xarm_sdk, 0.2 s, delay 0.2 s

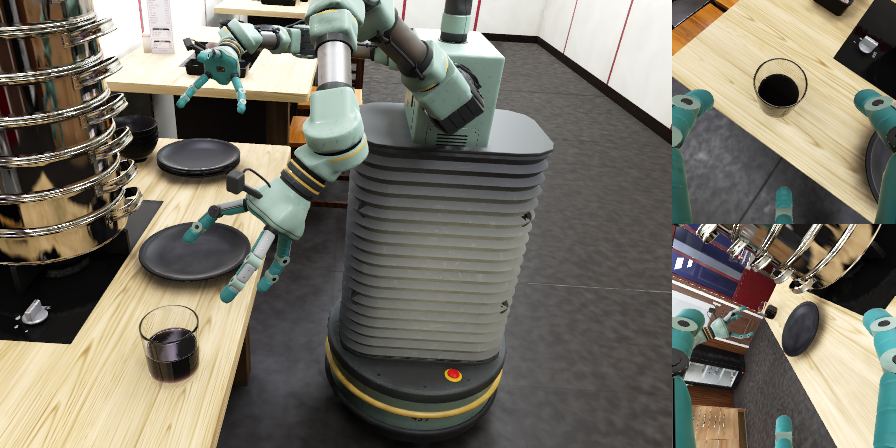R 573 99 228, 10 95 -30, -4 -29 -96, 142, tips 0 -82 147, 71 41 147, -71 41 146. L 413 682 153, 59 29 -75, 78 -45 43, 133, tips 0 75 147, 65 -37 147, -65 -37 147. Camera 267 1314 603, 0 -87 -50, -100 -3 5
right.set_servo_cartesian([572.9, 99.4, 228.3, -107.2, 0.3, -6.0])
right.set_gripper_position(850)
right.move_thumb(0.0, -82.2, 146.6)
right.move_index(71.1, 40.7, 146.6)
right.move_middle(-71.3, 41.0, 146.4)
left.set_servo_cartesian([412.9, 681.8, 152.7, 150.4, -29.7, 75.5])
left.set_gripper_position(796)
left.move_thumb(0.0, 74.5, 146.9)
left.move_index(64.5, -37.3, 146.6)
left.move_middle(-64.6, -37.3, 146.6)

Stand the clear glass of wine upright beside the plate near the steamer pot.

right.set_servo_cartesian([572.9, 99.3, 228.4, -107.2, 0.3, -6.1])
right.move_thumb(0.0, -81.8, 146.0)
right.move_index(71.2, 40.7, 146.5)
right.move_middle(-71.8, 41.2, 146.7)
left.set_servo_cartesian([443.9, 705.0, 160.4, 156.6, -17.6, 87.2])
left.set_gripper_position(799)
left.move_index(64.8, -37.6, 146.5)
left.move_middle(-64.9, -37.6, 146.5)
